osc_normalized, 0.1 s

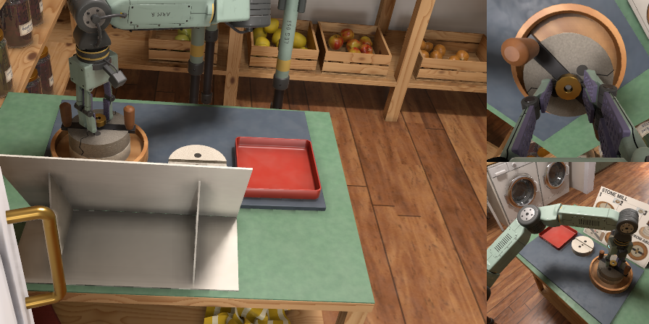R 781 -225 124, 0 0 -100, 85 -53 0, 42. Camera 1773 158 886, -77 -5 -64, -14 99 10

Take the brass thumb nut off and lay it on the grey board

[0.000, 0.000, 0.000, 0.001, 0.001, -0.328, 0.30]
